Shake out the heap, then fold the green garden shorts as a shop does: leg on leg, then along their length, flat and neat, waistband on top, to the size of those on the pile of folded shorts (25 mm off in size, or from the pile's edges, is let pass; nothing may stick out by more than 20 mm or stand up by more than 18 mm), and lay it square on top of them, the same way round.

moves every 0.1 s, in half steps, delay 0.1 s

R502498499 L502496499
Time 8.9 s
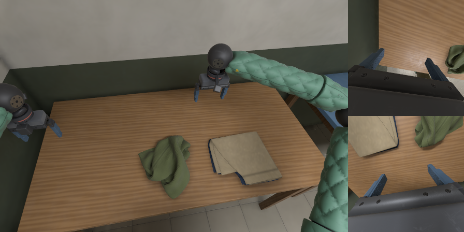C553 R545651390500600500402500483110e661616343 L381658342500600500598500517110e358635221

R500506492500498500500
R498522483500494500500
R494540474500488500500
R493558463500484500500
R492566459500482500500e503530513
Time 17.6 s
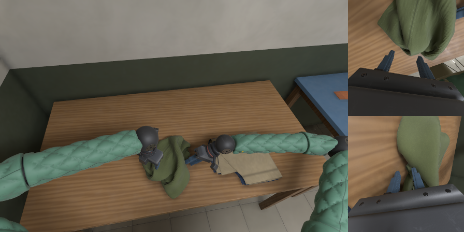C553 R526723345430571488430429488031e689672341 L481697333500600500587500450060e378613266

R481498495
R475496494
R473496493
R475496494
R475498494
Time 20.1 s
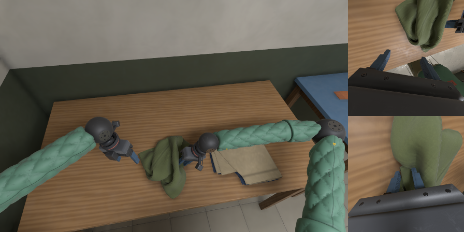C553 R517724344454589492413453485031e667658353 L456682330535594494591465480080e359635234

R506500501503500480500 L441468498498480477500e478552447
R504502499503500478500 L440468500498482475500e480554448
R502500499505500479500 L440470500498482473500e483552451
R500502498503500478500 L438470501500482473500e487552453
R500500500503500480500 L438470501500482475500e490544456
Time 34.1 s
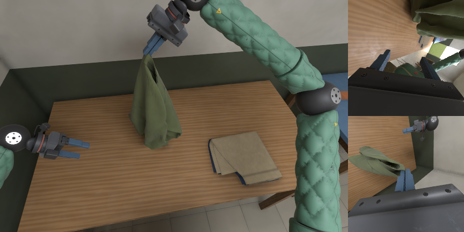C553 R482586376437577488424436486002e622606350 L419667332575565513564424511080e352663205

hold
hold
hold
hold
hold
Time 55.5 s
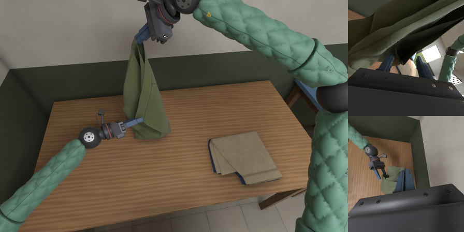C553 R473583390432570519476454586002e623588338 L470666372587505550538428442056e355683240

hold
hold
hold
L502494499
hold
hold
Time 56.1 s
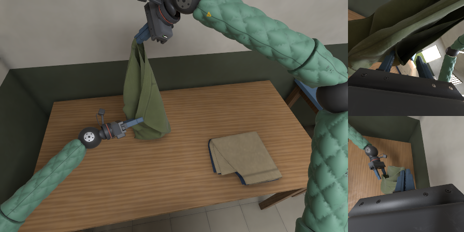C553 R474584390432570519476454586002e623588338 L470666373587505550538428442056e355683241

hold
hold
hold
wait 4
L503496497500500500460
L503496497500500500460
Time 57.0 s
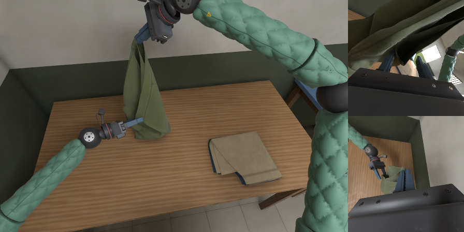C553 R474584390432570519476454586002e623588338 L470666373587505550538428442056e355683241

L502498499500500500460
L502498499500500500460
hold
hold
hold
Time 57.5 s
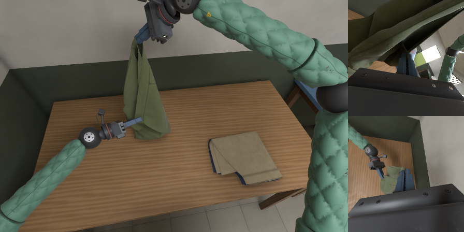C553 R473584390432570519476454586002e623588338 L470666372587505550538428442003e355683240

hold
hold
hold
hold
hold
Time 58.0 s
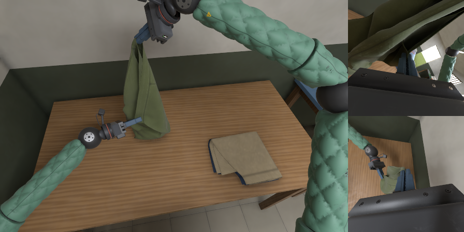C553 R474584390432570519476454586002e623588338 L470666372587505550538428442003e355683240

hold
hold
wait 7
L502496499
R507496496493504502500 L497494495501502502500e501516504
R510496492487510503500 L488494489503504505500e500522498
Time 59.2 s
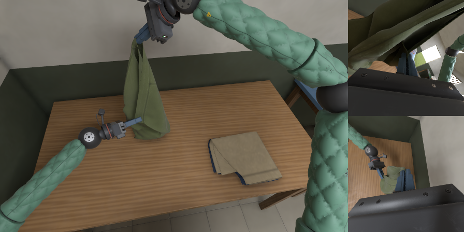C553 R474584390432570519477455586002e623588338 L470666372587505549538428441003e355684240

R513496489482516506500 L479492485504506507500e500522492
R514496485476520506500 L472490481504506507500e500518490
R516498483474522506500 L472490479506506510500e499518487
R516500485474522504500 L472490481506506510500
R516498485472522505500 L471486483504506509500
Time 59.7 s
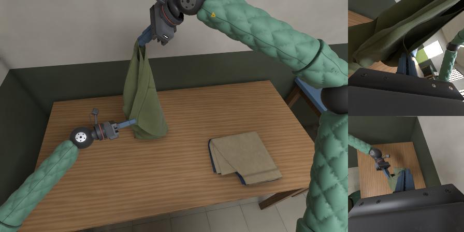C553 R476584388431571516492470595002e626587336 L464665369588509546539433437003e355687236

R516500485472522505500 L471486483504508509500
R516498485474522504500 L473486483506508510500
R516498483474524504500 L474484481506506510500
R516498483474524504500 L474482481506506510500
R516498483474524506500e501494494 L474480481506506510500
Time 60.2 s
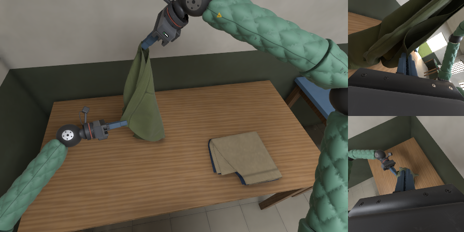C553 R480585384432572513516498599002e631584332 L454662364590515540541440431003e353684230

R516500485472522505500e500494494 L473480483506506510500
R516498485474522504500e499496498 L475478484506508508500
R516498485472524503500e499496498 L475478484506508508500
R516498485472524503500 L475478484506506510500
R518498484473524502500 L475474484506506510500
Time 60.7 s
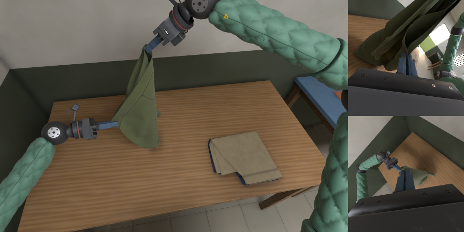C553 R483586380432572509537523590002e634581329 L447657359591521535541447426003e353682227

R518498484475522502500 L478472482506508510500
R516500485474522504500 L479474485506508510500
R515500487475522502500 L479474486506506510500
R516498485473524502500 L479472485506506510500
R515498483475524502500 L481472485506506510500
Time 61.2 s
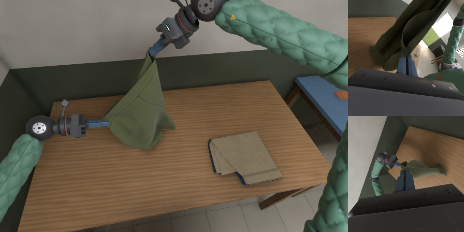C553 R487586377432573506554544572002e638579325 L440651355591527531541455420003e353680226

R516498483475524502500 L481470485506506510500
R518498486473524502500 L481468485506508510500
R516498485473524502500 L483468487504508509500e501492515
R516498485473524502500e496488491 L483468487504506509500
R516498485473524500500 L485466486506506510500
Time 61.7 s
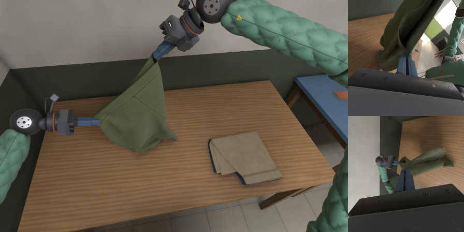C553 R490587374432573504566558548002e640577322 L435644352590533527539461416003e353678228

R517496482475524500500 L485466486506508510500
R516502483475524500500 L484466488506508510500
R516498485473524500500 L486464488506506510500
R515498487473522500500 L488464489506506510500
R516500485475524500500 L489462487506506508500
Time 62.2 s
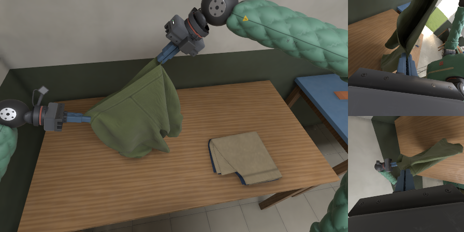C553 R493588370433574501573566516002e643572316 L430636349589540523537469412003e353675230

R516500483475524500500 L491462487506508508500
R516498483475524500500 L491462487506508510500
R518498486474524498500 L490460489506506510500
R518498486474524498500 L492462490506506510500
R515498483474524498500e491488485 L492460490506506510500
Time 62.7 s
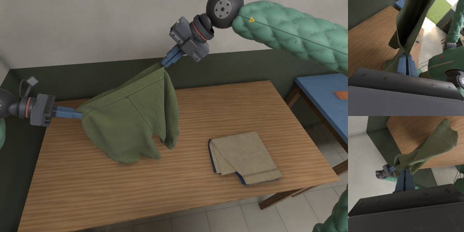C553 R497589367434575498574564480002e646569310 L426625346586547520533477408003e354672237

R516498485476524498500 L496458491506508510500
R516498485476524498500 L499458489506508510500
R518498486474524498500 L498458491506506510500
R516498485474524498500 L498458491506506508500
R516500485476524498500 L498458491506506508500
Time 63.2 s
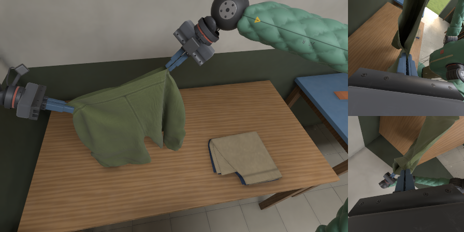C553 R500589363435575495568555452002e647566305 L424616344583553517529484406003e356669244

R516500483476524498500e498500501 L500456490506506510500e509480531
R516498483476524496500e501508511 L502456490506508510500e510478533
R518498486474524496500e500506510 L502456492506508510500e512478534
R516500485474524496500e500506510 L504456493506506510500e512478534
R514500485476524496500e503510513 L504456493506506508500e512472528
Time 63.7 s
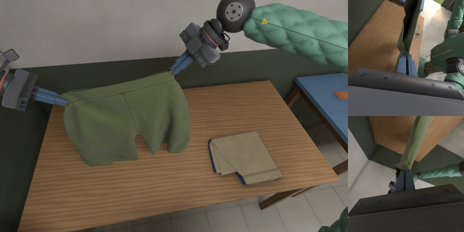C553 R504590360435576492555539426002e650565302 L424605343579560514524491403003e358663251

R515500483476526496500e502506509 L506454491506506508500e512470528
R516498483476526496500e502506509 L508454492506506510500e515472532
R516498485476524496500e502510515 L510454492506508510500e516474535
R513500489480518497500e499510514 L510464494504506507500
R510500492484514498500 L507474498503504505500
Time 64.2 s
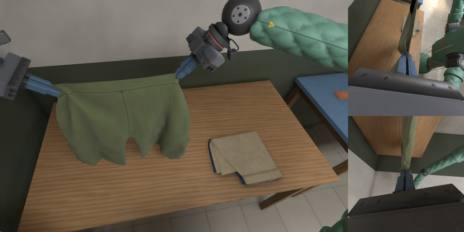C553 R507590356436576490536518409002e654566302 L425594341575565513519498402003e361655258

R506498493 L505484497
R503496495498502500500
L501494496
hold
hold
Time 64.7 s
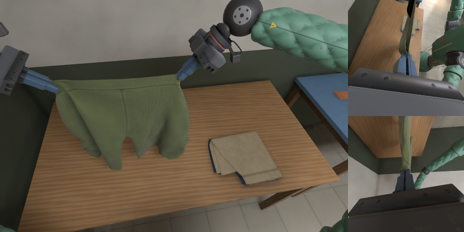C553 R508591355437576489530511405002e654566301 L425591341573567512517500401003e362653260

hold
hold
hold
hold
hold
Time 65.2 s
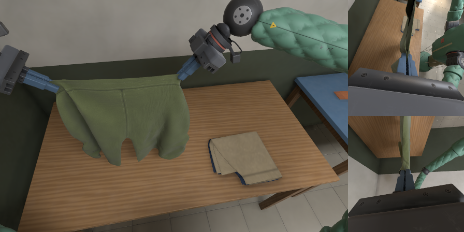C553 R508591355437576489530511405002e654566301 L425591341573567512517500401003e362652260

hold
hold
hold
hold
hold
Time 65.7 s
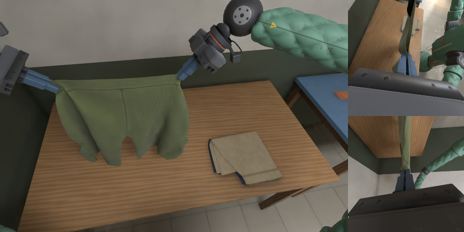C553 R508591355437576489530511405002e654566302 L425591341573567512517500401003e362652260

hold
hold
hold
hold
hold
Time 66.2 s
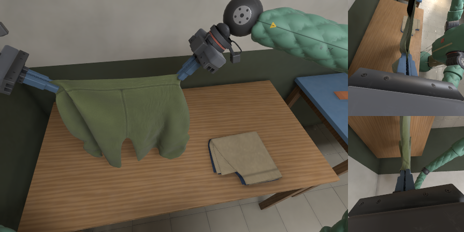C553 R508591355437576489530511405002e654566302 L425591341573567512517500401003e362652260

hold
hold
hold
hold
hold
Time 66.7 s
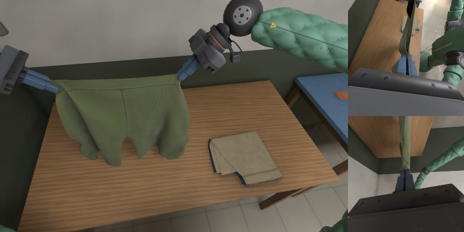C553 R508591355437576489530511405002e654566302 L425591341573567512517500401003e362652260

hold
hold
hold
hold
hold
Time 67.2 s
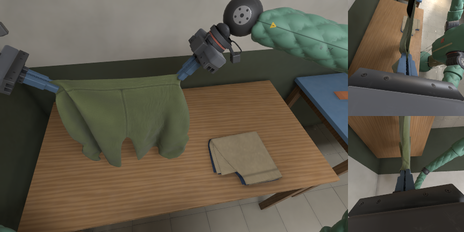C553 R508591355437576489530511405002e654566302 L425591341573567512517500401003e362652260

hold
hold
hold
hold
hold
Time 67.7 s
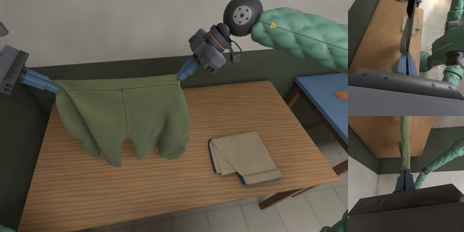C553 R508591355437576489530511405002e654566302 L425591341573567512517500401003e362652260

hold
hold
hold
hold
hold
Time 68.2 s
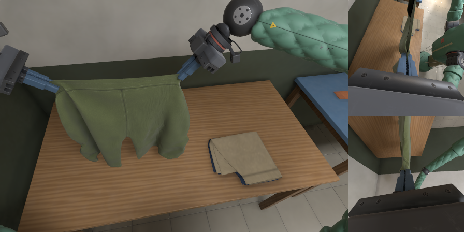C553 R508591355437576489530511405002e654566302 L425591341573567512517500401003e362652260

hold
hold
hold
hold
hold
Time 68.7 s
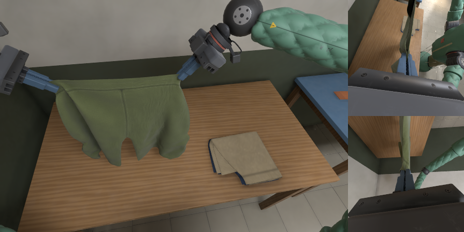C553 R508591355437576489530511405002e654566302 L425591341573567512517500401003e362652260

hold
hold
hold
hold
hold
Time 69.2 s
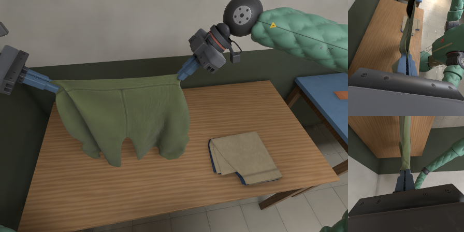C553 R508591355437576489530511405002e654566302 L425591341573567512517500401003e362652260

hold
R495448536 L499448537
R488416559 L498416559
R500486500 L510486500e504494507
R517582414 L519580414e447564405
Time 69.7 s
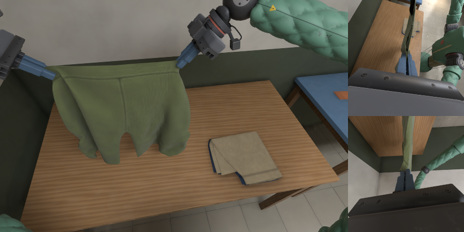C553 R506581363437577488531511405002e649565304 L425581349573567512516499401003e366647267

R519586391 L517586391
R504490484 L502492482
R491412595 L488412590
R486396641e399496557 L487394635e576414634
R498478549 L503476546e520478534
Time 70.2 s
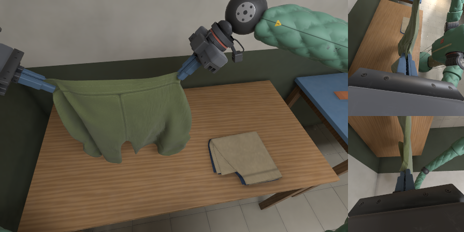C553 R507584356437577489530512405002e651566303 L425585342574567513517500401003e365649266

R513556421 L515556421e453554422
R524596345 L520598344
R517550399 L515550397
R500466533 L500466527
R487408637 L486406631e566430632
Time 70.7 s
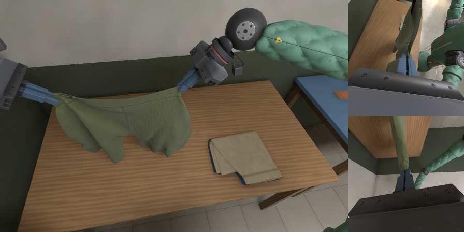C553 R508591345436576490530513406002e655565300 L427592332573567514518501402003e362653260

R486416641 L490414633e568424616
R499492520 L504490516e506496510
R516564395 L517564391e443566406
R524594337 L519598334e425592360
R517550414e536524513 L509552405
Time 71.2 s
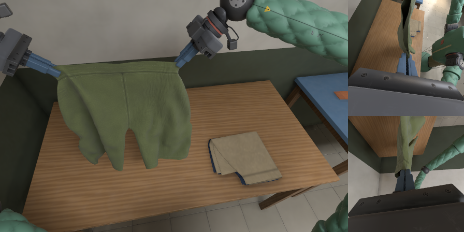C553 R507591354436576489530511405002e657565298 L426591340573567513517500402003e360655254

R507490539e480532563 L493488529
R501476597e459522564 L493474585
R500494566 L499490555
hold
L499484469
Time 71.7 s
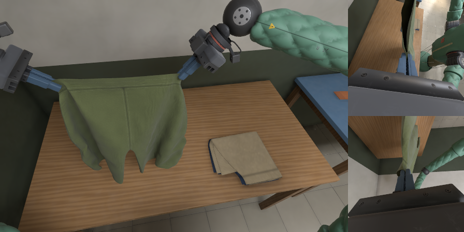C553 R508593359436576487531510405002e655569305 L426593345573567511516498401003e363653261

hold
hold
R505504514
hold
hold
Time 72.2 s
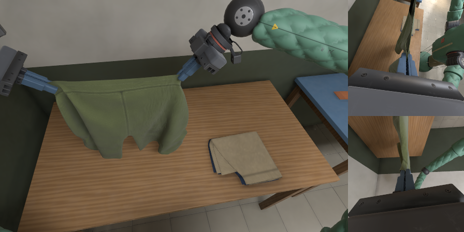C553 R508591356437576489530511405002e655569305 L425591341573567512517500401003e363653261

L501494494
L503494497
L503498503
hold
hold
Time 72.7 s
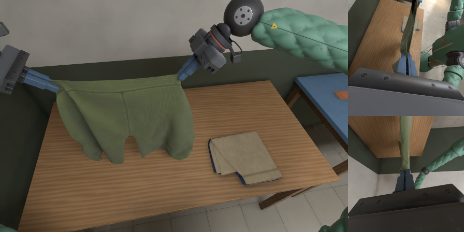C553 R508590355437576489530511405002e655569305 L425591342573567513517500401003e363653261

hold
hold
L503494495
hold
hold
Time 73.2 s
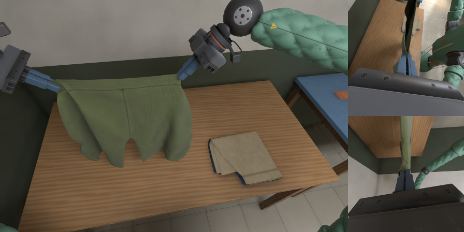C553 R508591355437576489530511405002e655569305 L425591342573567512517500401003e363653261

hold
hold
hold
hold
hold
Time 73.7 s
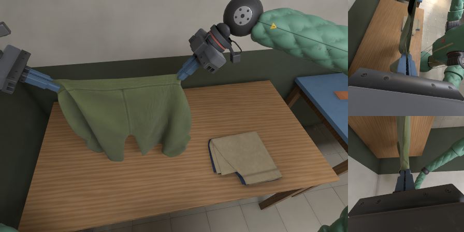C553 R508591355437576489530511405002e655569305 L425592342573567512517500401003e363653261

hold
hold
hold
hold
hold
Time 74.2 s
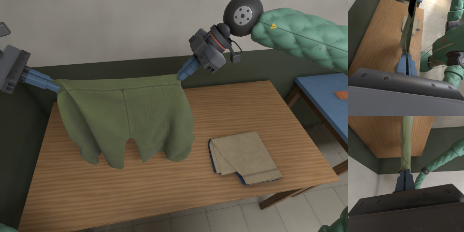C553 R508591355437576489530511405002e655569305 L425591342573567512517500401003e363653261

hold
hold
hold
hold
hold
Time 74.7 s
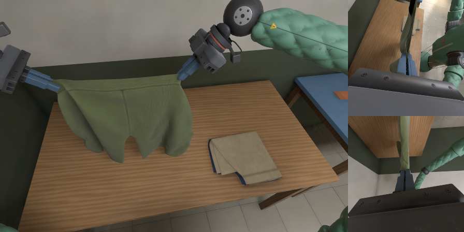C553 R508591355437576489530511405002e655569305 L425591342573567512517500401003e363653261

hold
hold
hold
hold
hold
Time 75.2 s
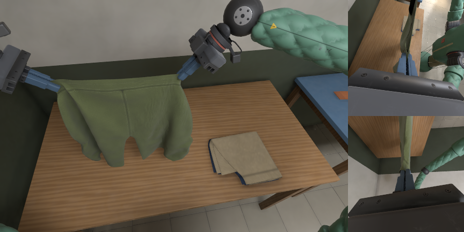C553 R508591355437576489530511405002e655569305 L425591342573567512517500401003e363653261

hold
hold
hold
hold
hold
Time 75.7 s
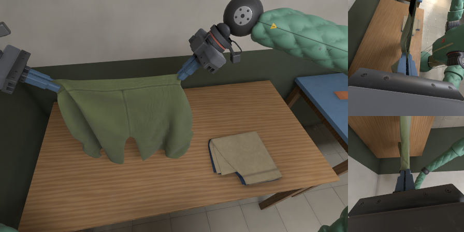C553 R508591355437576489530511405002e655569305 L425591342573567512517500401003e363653261

hold
hold
hold
hold
hold
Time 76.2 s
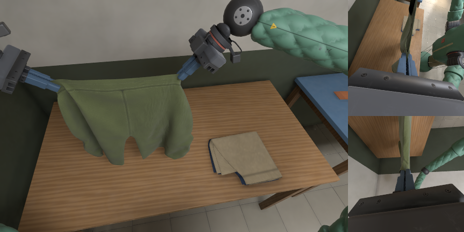C553 R508591355437576489530511405002e655569305 L425591342573567512517500401003e363653261

hold
hold
hold
hold
hold
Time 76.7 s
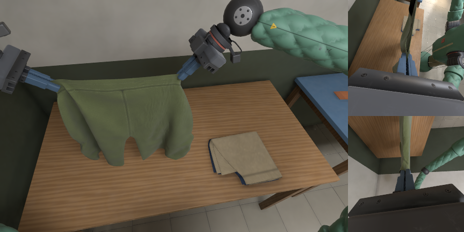C553 R508591355437576489530511405002e655569305 L425591342573567512517500401003e363653261

hold
hold
hold
hold
hold
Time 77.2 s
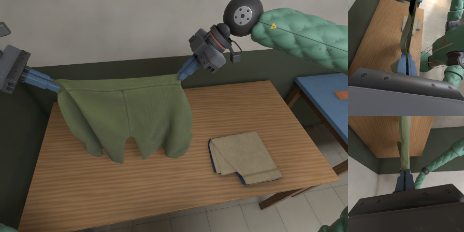C553 R508591355437576489530511405002e655569305 L425591342573567512517500401003e363653261

hold
hold
hold
hold
hold
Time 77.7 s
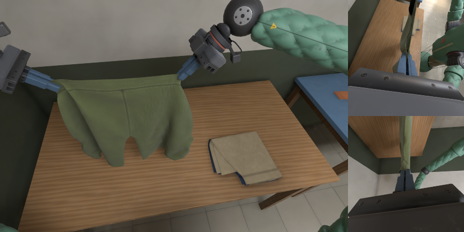C553 R508591355437576489530511405002e655569305 L425591342573567512517500401003e363653261

hold
hold
hold
hold
hold
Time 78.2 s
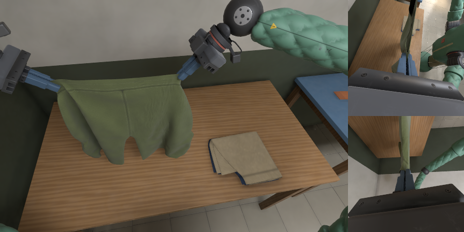C553 R508591355437576489530511405002e655569305 L425591342573567512517500401003e363653261

hold
hold
hold
hold
hold
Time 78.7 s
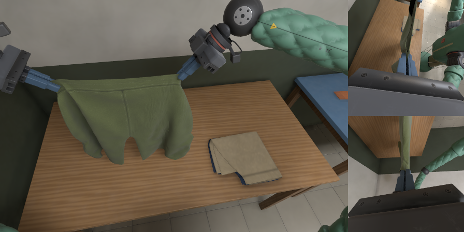C553 R508591355437576489530511405002e655569305 L425591342573567512517500401003e363653261

hold
hold
hold
hold
hold
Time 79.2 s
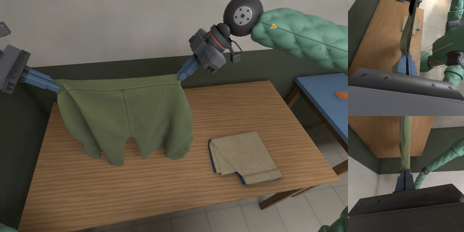C553 R508591355437576489530511405002e655569305 L425591342573567512517500401003e363653261

hold
hold
hold
hold
hold
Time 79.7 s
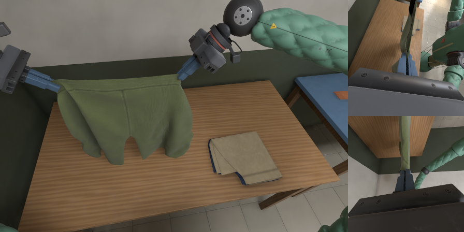C553 R508591355437576489530511405002e655569305 L425591342573567512517500401003e363653261

hold
hold
hold
hold
hold
